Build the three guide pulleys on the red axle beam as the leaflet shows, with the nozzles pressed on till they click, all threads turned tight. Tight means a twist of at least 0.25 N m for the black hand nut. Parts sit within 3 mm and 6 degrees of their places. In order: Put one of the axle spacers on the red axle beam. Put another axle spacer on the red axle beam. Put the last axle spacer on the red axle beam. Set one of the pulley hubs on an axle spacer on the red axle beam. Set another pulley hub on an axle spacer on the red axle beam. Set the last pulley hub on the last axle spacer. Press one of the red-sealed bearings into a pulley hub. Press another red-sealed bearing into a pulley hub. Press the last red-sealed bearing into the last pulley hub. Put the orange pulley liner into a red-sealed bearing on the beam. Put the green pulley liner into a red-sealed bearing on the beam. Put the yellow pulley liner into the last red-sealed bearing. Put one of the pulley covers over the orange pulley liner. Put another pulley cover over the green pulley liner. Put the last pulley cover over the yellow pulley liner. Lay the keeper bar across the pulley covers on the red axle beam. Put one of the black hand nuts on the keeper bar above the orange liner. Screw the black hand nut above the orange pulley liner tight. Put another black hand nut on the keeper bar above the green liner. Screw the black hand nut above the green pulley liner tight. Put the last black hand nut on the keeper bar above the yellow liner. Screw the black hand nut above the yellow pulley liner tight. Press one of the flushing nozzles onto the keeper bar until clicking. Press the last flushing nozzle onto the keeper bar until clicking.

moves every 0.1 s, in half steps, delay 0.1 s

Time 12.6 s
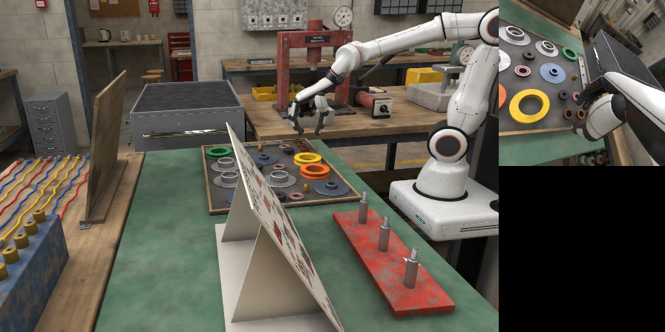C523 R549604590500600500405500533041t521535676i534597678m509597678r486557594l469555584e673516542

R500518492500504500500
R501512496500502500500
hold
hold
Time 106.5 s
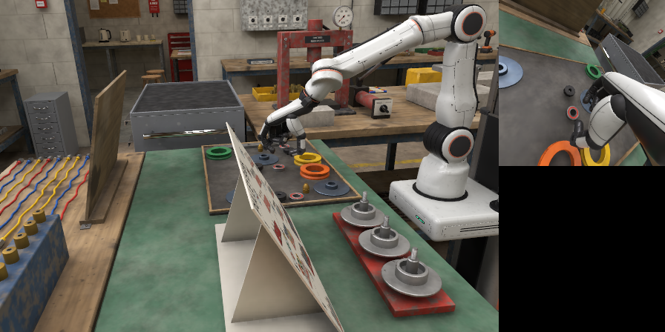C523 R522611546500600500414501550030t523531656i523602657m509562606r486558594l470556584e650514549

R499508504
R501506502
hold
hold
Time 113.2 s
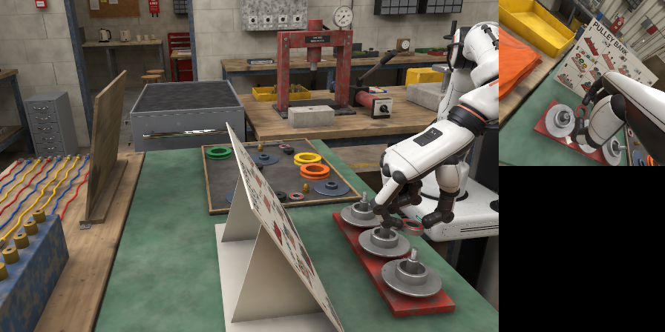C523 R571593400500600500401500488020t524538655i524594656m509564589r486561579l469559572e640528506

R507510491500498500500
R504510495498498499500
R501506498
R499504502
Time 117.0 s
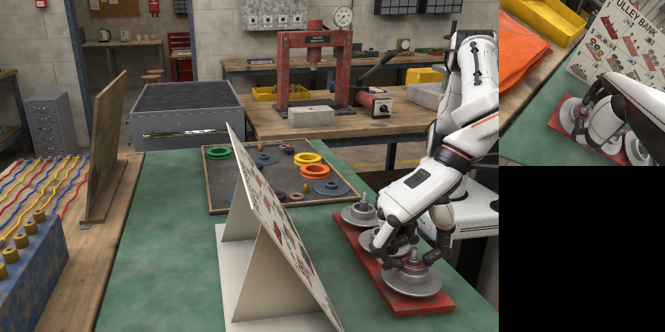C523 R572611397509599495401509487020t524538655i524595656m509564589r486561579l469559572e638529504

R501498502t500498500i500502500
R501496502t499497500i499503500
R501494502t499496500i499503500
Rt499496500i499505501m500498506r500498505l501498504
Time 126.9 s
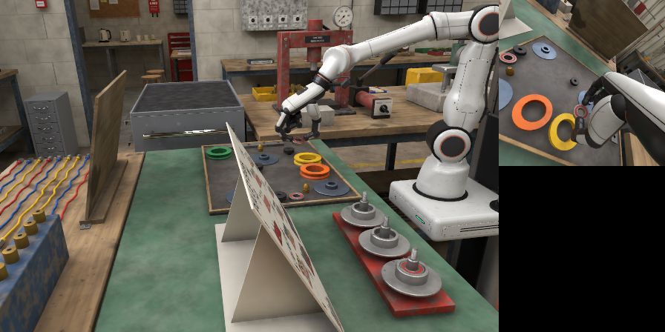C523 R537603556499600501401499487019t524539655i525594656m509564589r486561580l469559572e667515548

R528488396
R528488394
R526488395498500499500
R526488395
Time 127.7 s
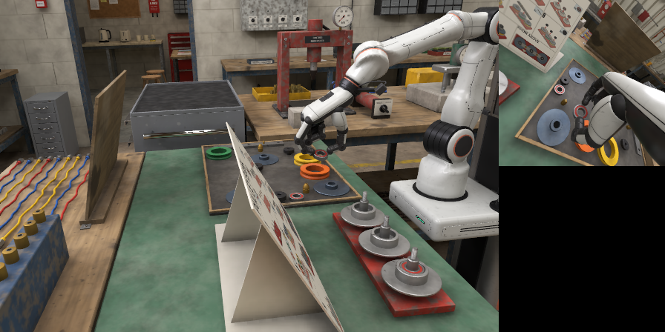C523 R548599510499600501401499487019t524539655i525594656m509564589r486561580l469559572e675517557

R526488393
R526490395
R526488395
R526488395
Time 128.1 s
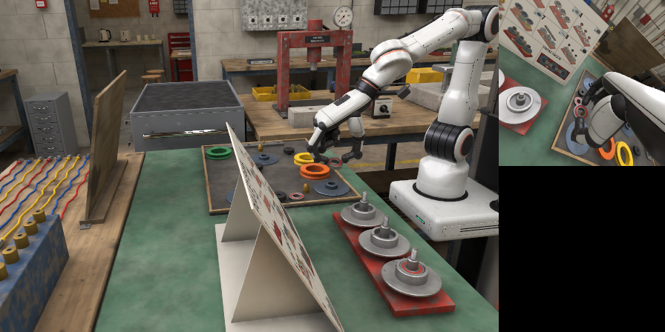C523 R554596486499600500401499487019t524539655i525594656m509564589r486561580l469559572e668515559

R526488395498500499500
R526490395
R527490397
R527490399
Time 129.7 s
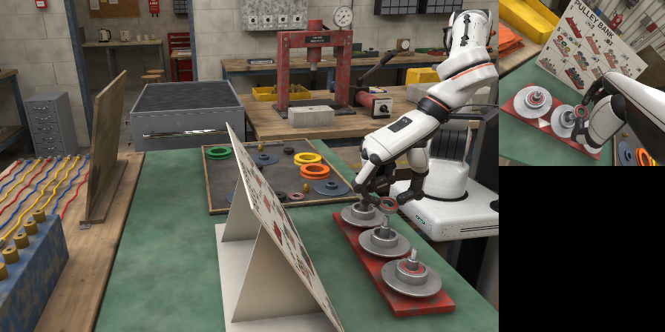C523 R568595426500600500401500487019t524539655i525594656m509564589r486561580l469559572e646518528

R502508499
R502504501
hold
hold
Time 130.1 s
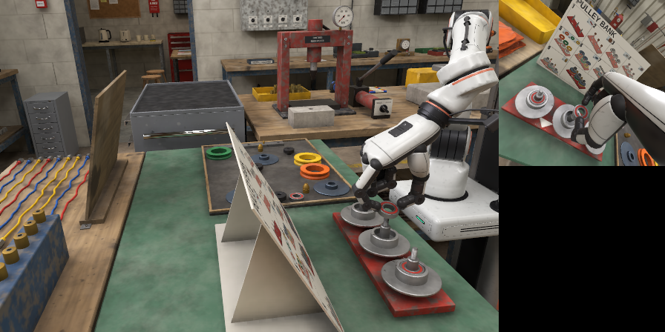C523 R569597425500600500401500487019t524539655i525594656m509564589r486561580l469559572e645518527

hold
R499500502
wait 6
R501496504
hold
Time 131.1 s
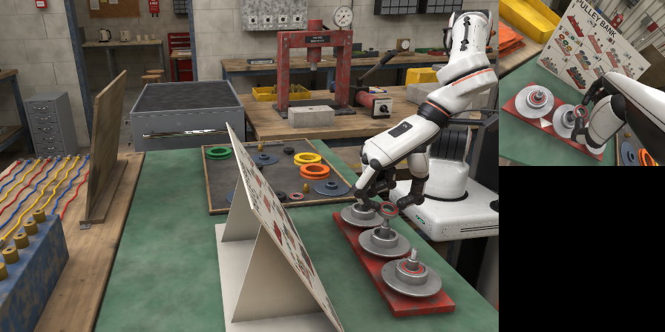C523 R569597425500600500401500487019t524539655i525594656m509564589r486561580l469559572e645518527

hold
hold
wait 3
R500486508
R497474518
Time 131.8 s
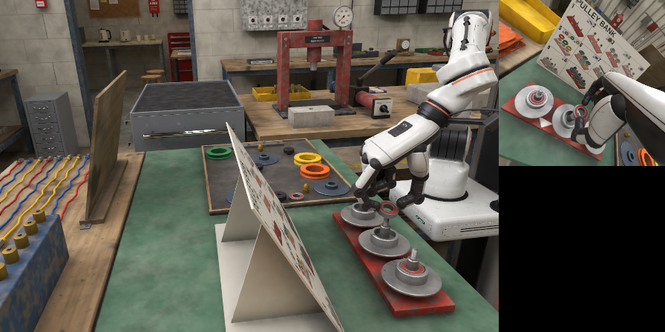C523 R569597426500600500401500487019t524539655i525594656m509564589r486561580l469559572e645518528

R490470541
R485474568
R478482592
R475494603
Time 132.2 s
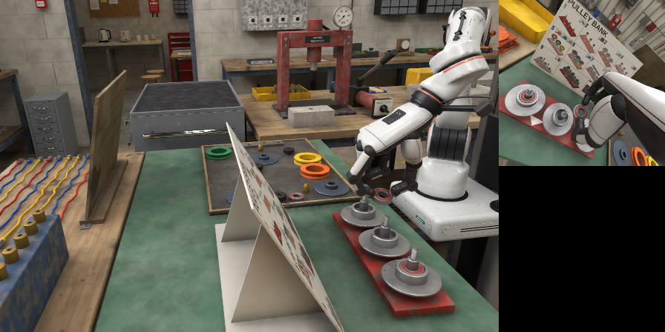C523 R567592434500600500401500487019t524539655i525594656m509564589r486561580l469559572e648516534

R473502609
R475506609
R475506609
R473508609
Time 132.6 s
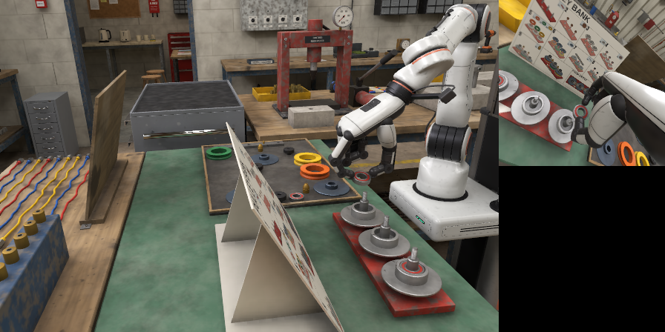C523 R561592457500600499401500486019t524539655i525594656m509564589r486561580l469559572e655514549

R473506609
R475506609
R475506609
R474508607
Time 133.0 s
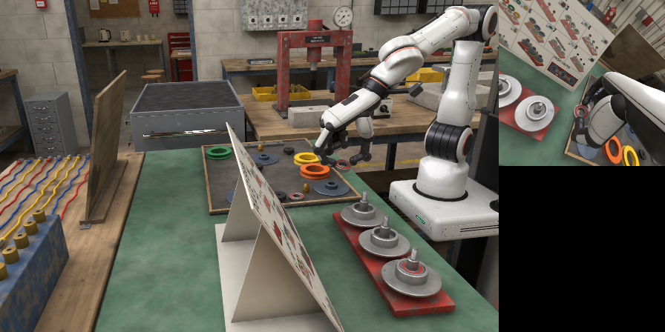C523 R555594481500600499401500486019t524539655i525594656m509564589r486561580l469559572e665515558

R473508609502502499500
R476508607
R474508607
R473508609
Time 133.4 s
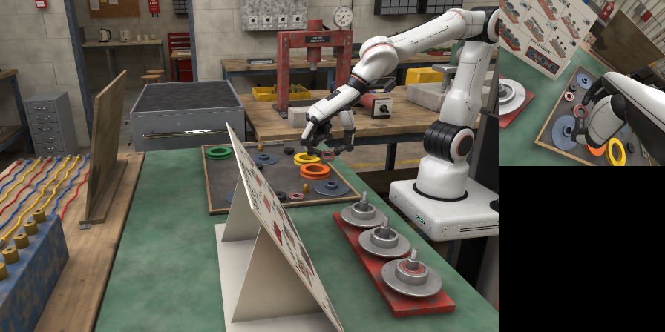C523 R550596504501600499401501487019t524539655i525594656m509564589r486561580l469559572e674516558

R473508609
R475510609502500501500
R474510607
R474510607
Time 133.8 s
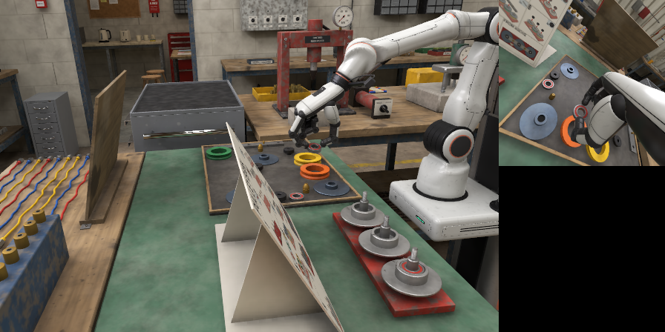C523 R544598528500600499401500487019t524539655i525594656m509564589r486561580l469559572e676517553

R474512607
R473514609
R474516605
R474518607502500501500
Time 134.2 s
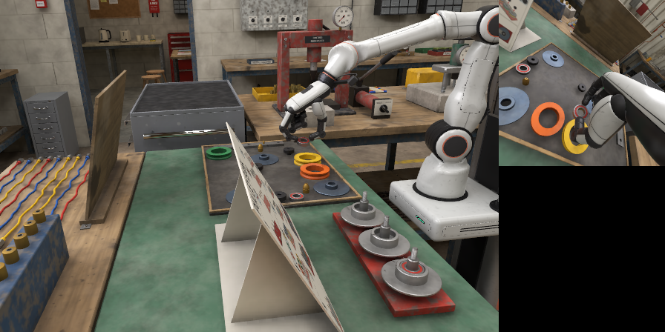C523 R538601551500600499401500487019t524539655i525594656m509564589r486561580l469559572e670515548

R474520605
R473520603
R474524599
R479528590
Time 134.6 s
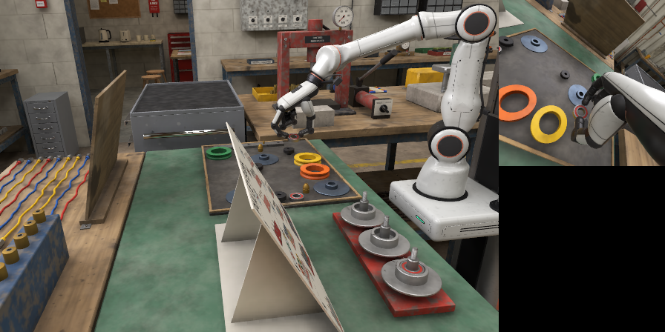C523 R533605575500600499401500487019t524539655i525594656m509564589r486561580l469559572e657514550

R483528576t502509497i501491496
R485526560
R488524542
R493524531
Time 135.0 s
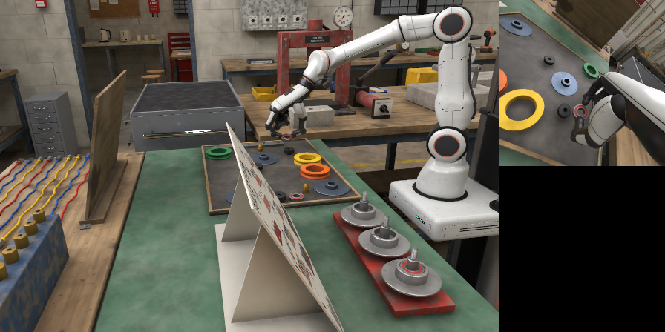C523 R528611592501600499401500487019t525539655i525594656m509564589r486561580l469559572e646515555

R495520517
R499518510
R501512504
R500506500499500502500
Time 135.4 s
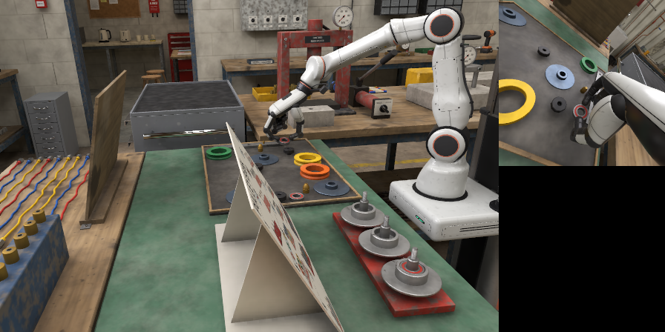C523 R527616597501600500401501487019t525539655i525594656m509564589r486561580l469559572e642516558

R501502498
hold
hold
hold
hold
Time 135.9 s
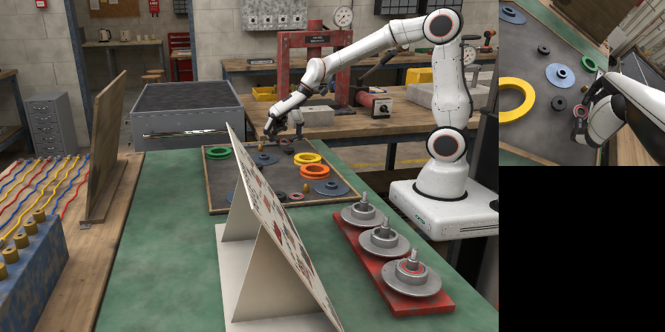C523 R527618597500600500401500487019t525539655i525594656m509564589r486561580l469559572e642516558

R501498498
R501498496
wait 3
R502502501
R502506501t499509497
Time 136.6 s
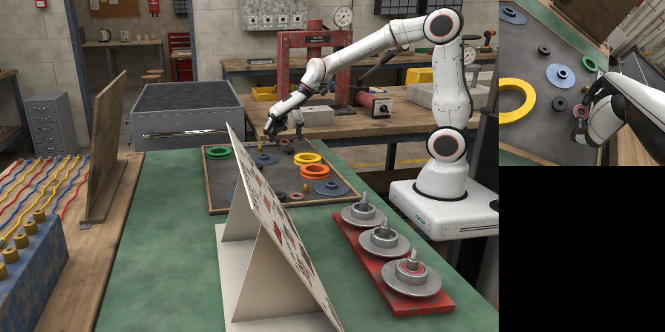C523 R527618597500600500401500487019t525539655i525594656m509564589r486561580l469559572e642516558

R500508500
R500508500
R502508499
R502508499
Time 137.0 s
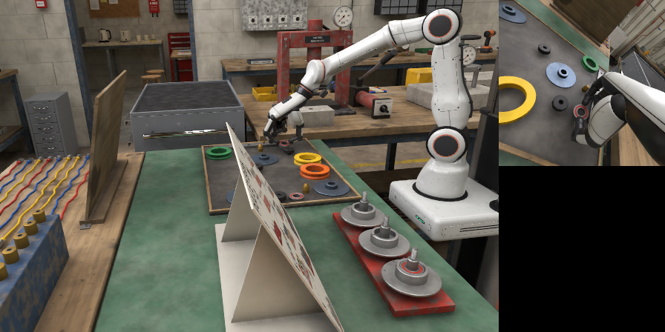C523 R527619597500600500401500487019t524539655i525594656m509564589r486561580l469559572e641516559

R502508501
R500506500
R500504500
R501506498
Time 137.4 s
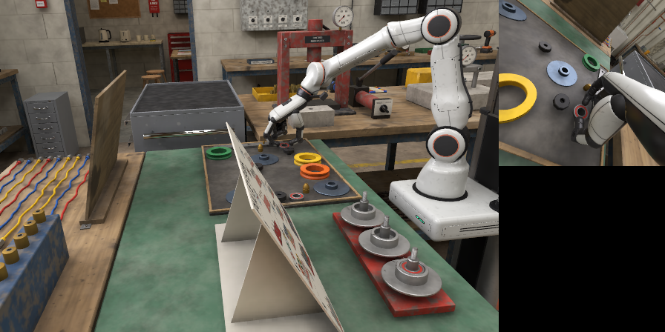C523 R527621597500600500401500487019t524539655i525594656m509564589r486561580l469559572e641516559

R502506499
R502504499
R502504501
R500498500
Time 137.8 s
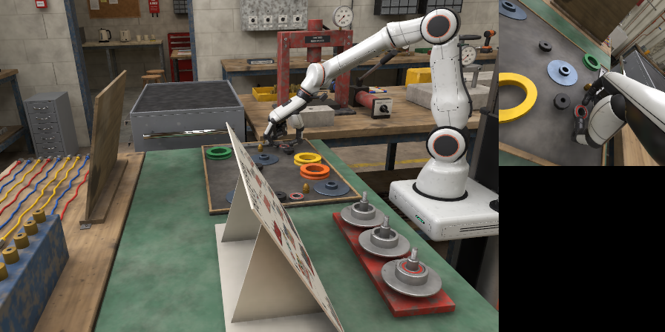C523 R527622597500600500401500487019t524539655i524594656m509564589r486561580l469559572e641516559

hold
hold
hold
hold
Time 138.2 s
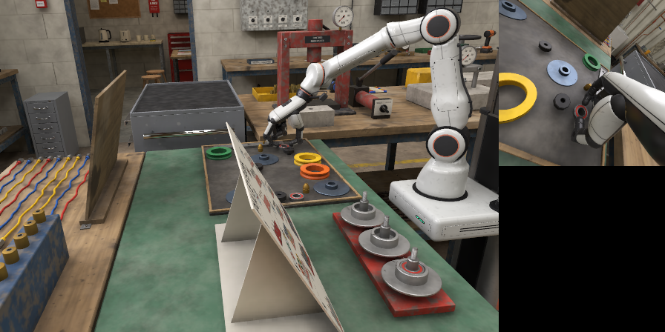C523 R527622597500600500401500487019t524539655i524594656m509564589r486561580l469559572e640516559

hold
R502500499t501508498
Rt500504499i500496499
Rt500499500i500501500
hold
Rt500498500i500502500
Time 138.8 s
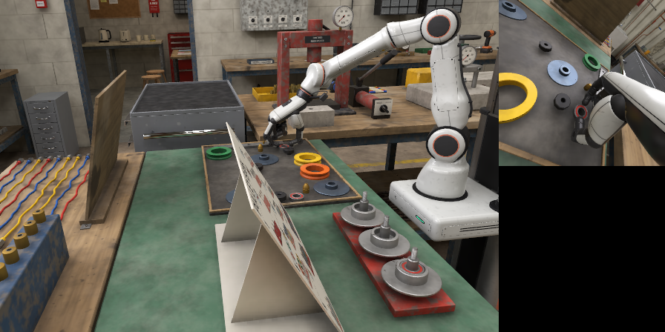C523 R527622597500600500401500487019t524539655i524594656m509564589r486561580l469559572e641516559

Rt500497500i500503500
Rt499495500i499504500
Rt499494501i499505501m500498507r500497504l501498505
Rm500497510r500496506l500498504
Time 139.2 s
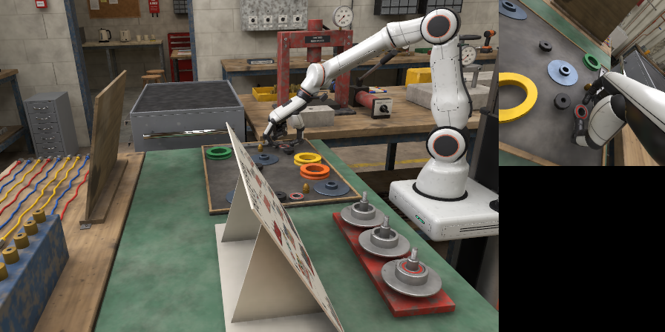C523 R527622597500600500401500487025t523535655i524598656m509564589r486561580l469559572e641516559

Rm500497511r500499507l501497508
Ri500501500m500500509r500499504
Rm500501506r500500503l500500504
Rm500501504r500500503l500500503
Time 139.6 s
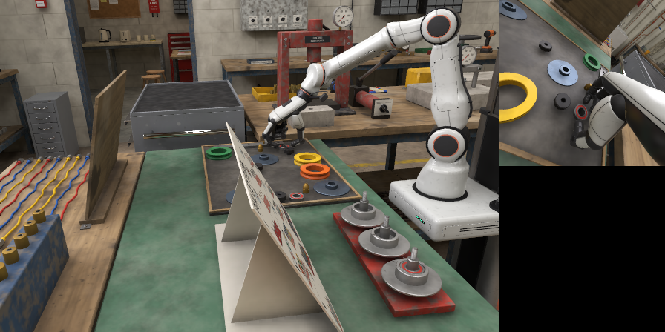C523 R527622597500600500401500487029t523531656i523601657m509561603r486558587l470556581e641516559

Rr500500503
R502496501r500500503l501500502
R502480501r500500503l501500502
R502458501
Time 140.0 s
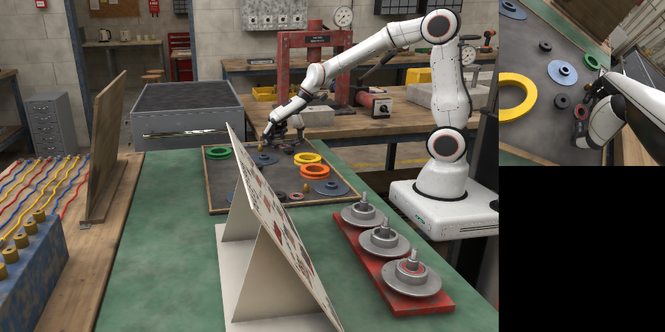C523 R527622597500600500401500487029t523531656i523602657m509562605r486558591l469556583e641516559

R505454504r500499502
R510466509
R510484509
R507498506
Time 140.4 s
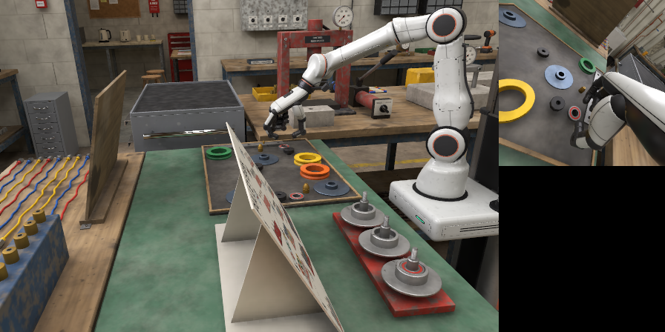C523 R528613598499600500401499487029t523531656i523602657m509562605r486557594l470556585e644515557

R503506503
hold
hold
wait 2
R494512492
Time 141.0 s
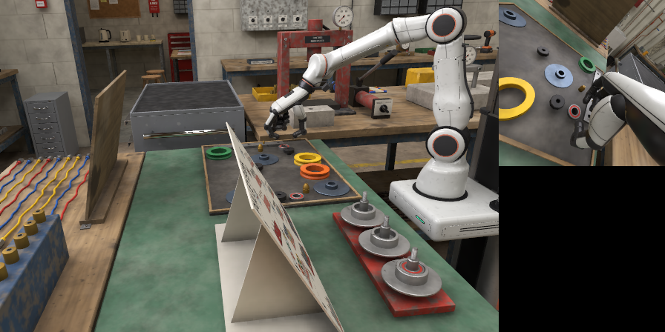C523 R529614599500600500401500487029t523531656i523602657m509562605r486557594l470556585e644515558

R489524488
R491532489
R497530495t501503499i500498499
R501526498t500503500
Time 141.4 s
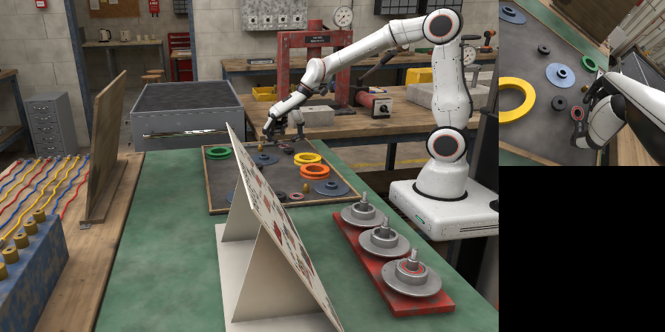C523 R527619597500600500401500487029t523531656i523602657m509562605r486557594l470556585e642516559

R502518501t501502499
Rt500502499i500498499
Rt501505498i501495498m500500496r500501496l500500497
Rt500501499i500499500m500500501r499500500l500499500
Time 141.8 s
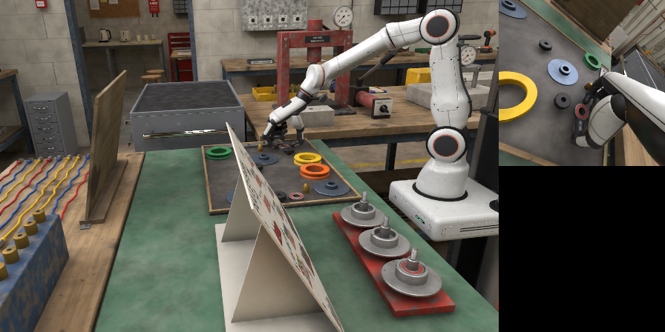C523 R527623597500600500401500487025t523534655i524599656m509562605r486557594l470556585e640516559

Rt501502500i500499501m500500501l500500501
Rt501503501i500497502
Rr500500501
Rt500499500i501495500
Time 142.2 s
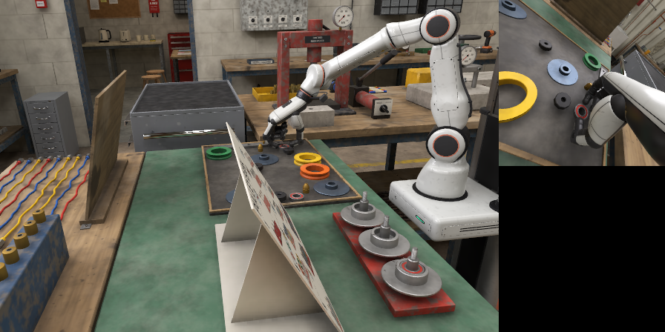C523 R527623597500600500401500487021t524537654i524597656m509562605r485557593l469555585e640516559

R501500498t500501499i501498499l501500499
Rt500505498i501495497m500500496r500501497l501500497
Rt501510497i501493496r500500496l501501496
Rt501510497i501492497m500500495r500500496
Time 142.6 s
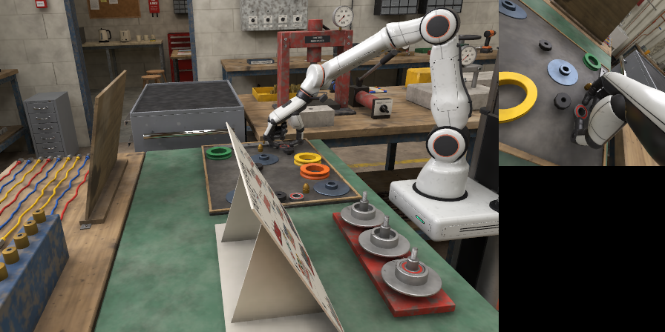C523 R527623597500600500401500487020t524537654i525594656m509562604r486557593l470556584e640516559

Rm500500495r500500496l501501496
Rr500500496
Rt501510497i501492497m500500496r500501496l501501497
Rm500500496r500501496l500501497
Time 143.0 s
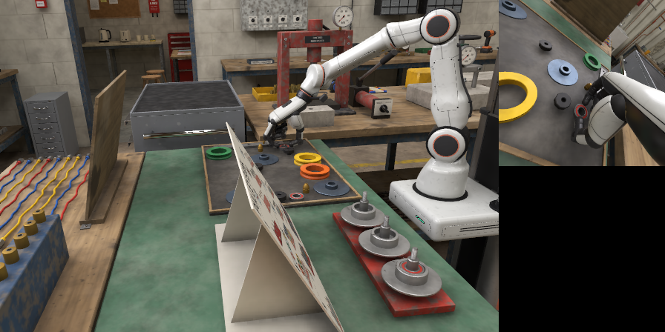C523 R527623597500600500401500487018t524538654i524594656m509562598r486557587l470557579e640516559

hold
R500496500m500500496r500501496l500501497
R502480501m500501496r500501496l500501497
R503458497
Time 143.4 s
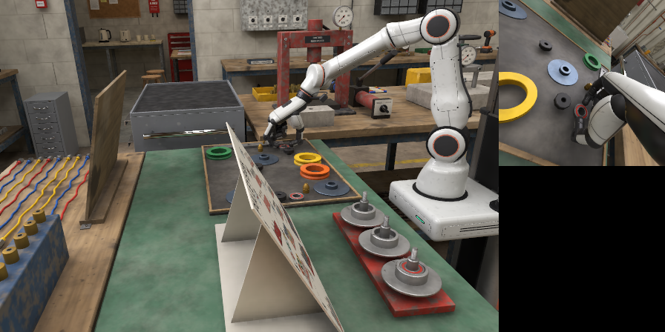C523 R527623597500600500401500487018t524539654i524594656m509562593r486558583l469558575e640516559

R505436481m500502498r499502498l500501498
R510428459
R517442432
R524462407501500498500
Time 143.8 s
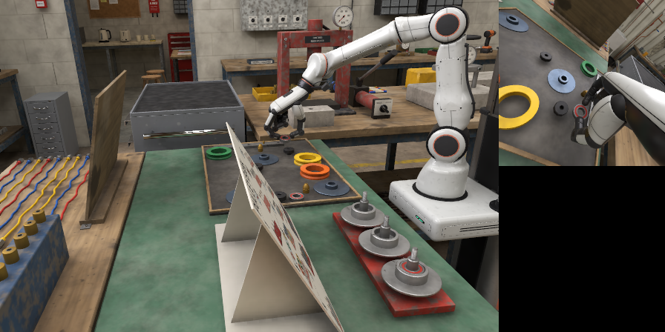C523 R528611593499600500401499487019t524539654i524594656m509564590r486560580l469560573e647515555

R528478396
R528484394
R528488396
R528490394
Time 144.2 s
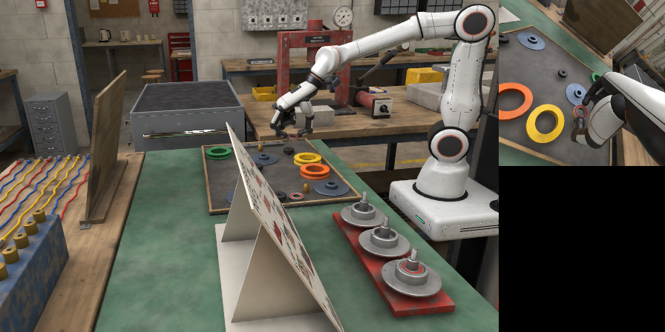C523 R533605571500600501401500487019t524539654i524594656m509564589r486560580l469560572e660514549

R528490396
R528488396
R528488396
R527488397498500499500
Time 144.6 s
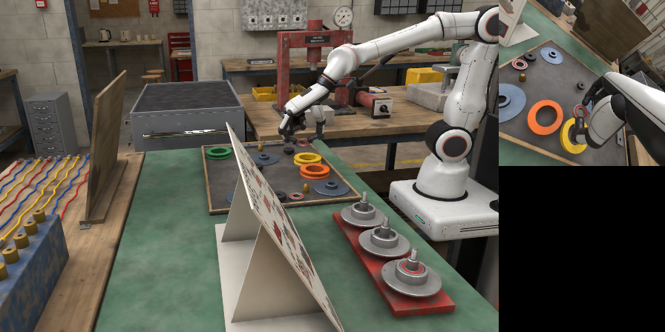C523 R539603548500600501401500487019t524539654i524594656m509564589r486560580l469560572e672516549

R526488395
R526488393
R526488393
R528488396498500499500
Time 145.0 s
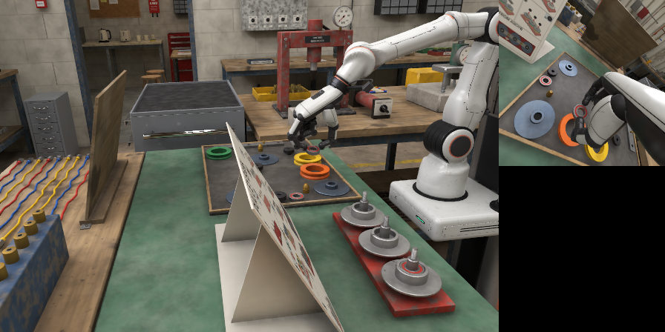C523 R545600524500600501401500487019t524539654i524594656m509564589r486560580l469560572e676517554

R528488396
R526488393
R526488395
R525488397
